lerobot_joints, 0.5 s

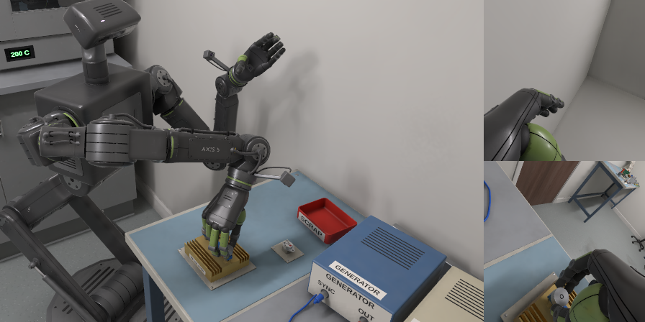R joints 114 18 -119 76 97 -107 144, 532 -196 70, 0 0 -100, -10 -100 0, 21, tips 15 29 124, 24 65 125, 6 65 125, -10 40 66, -21 39 60. L joints 35 15 1 138 32 -36 70, 418 145 393, 45 -83 33, -48 -53 -69, 96, tips 15 12 123, 21 -106 124, 4 -106 125, -13 -107 122, -28 -104 102. Torso joints 296. Base. Camera 861 -874 756, -35 78 -52, 90 44 5
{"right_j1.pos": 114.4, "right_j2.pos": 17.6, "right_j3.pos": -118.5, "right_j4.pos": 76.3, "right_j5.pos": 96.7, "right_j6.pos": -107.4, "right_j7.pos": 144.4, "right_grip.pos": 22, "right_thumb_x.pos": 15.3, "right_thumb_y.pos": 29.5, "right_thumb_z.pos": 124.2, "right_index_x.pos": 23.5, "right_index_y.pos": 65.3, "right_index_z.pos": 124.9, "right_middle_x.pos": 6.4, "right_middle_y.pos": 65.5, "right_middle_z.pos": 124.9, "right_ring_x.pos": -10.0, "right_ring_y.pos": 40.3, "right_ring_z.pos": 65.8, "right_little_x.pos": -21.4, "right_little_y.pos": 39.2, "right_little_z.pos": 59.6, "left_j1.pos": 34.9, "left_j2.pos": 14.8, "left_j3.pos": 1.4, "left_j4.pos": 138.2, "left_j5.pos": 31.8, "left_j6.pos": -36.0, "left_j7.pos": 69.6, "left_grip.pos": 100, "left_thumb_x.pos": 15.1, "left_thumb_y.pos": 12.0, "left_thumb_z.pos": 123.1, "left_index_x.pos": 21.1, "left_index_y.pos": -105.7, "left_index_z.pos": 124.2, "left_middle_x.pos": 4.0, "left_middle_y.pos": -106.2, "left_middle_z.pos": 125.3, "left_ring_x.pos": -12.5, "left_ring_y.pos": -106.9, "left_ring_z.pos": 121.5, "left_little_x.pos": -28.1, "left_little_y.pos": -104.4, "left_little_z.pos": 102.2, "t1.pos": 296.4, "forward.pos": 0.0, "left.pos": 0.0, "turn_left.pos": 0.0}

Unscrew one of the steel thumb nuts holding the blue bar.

{"right_j1.pos": 119.1, "right_j2.pos": 29.6, "right_j3.pos": -117.8, "right_j4.pos": 98.6, "right_j5.pos": 79.5, "right_j6.pos": -90.3, "right_j7.pos": 115.7, "right_grip.pos": 3, "right_thumb_x.pos": 18.3, "right_thumb_y.pos": 56.5, "right_thumb_z.pos": 114.2, "right_index_x.pos": 21.7, "right_index_y.pos": 51.2, "right_index_z.pos": 120.9, "right_middle_x.pos": 5.4, "right_middle_y.pos": 52.5, "right_middle_z.pos": 119.9, "right_ring_x.pos": -9.9, "right_ring_y.pos": 40.2, "right_ring_z.pos": 60.5, "right_little_x.pos": -20.0, "right_little_y.pos": 39.2, "right_little_z.pos": 54.4, "left_j1.pos": 35.1, "left_j2.pos": 14.8, "left_j3.pos": 1.4, "left_j4.pos": 138.1, "left_j5.pos": 31.8, "left_j6.pos": -36.1, "left_j7.pos": 69.6, "left_grip.pos": 100, "left_thumb_x.pos": 15.0, "left_thumb_y.pos": 12.0, "left_thumb_z.pos": 123.1, "left_index_x.pos": 21.1, "left_index_y.pos": -105.6, "left_index_z.pos": 124.2, "left_middle_x.pos": 4.0, "left_middle_y.pos": -106.2, "left_middle_z.pos": 125.3, "left_ring_x.pos": -12.6, "left_ring_y.pos": -106.9, "left_ring_z.pos": 121.5, "left_little_x.pos": -28.1, "left_little_y.pos": -104.4, "left_little_z.pos": 102.2, "t1.pos": 295.8, "forward.pos": 0.0, "left.pos": 0.0, "turn_left.pos": 0.0}
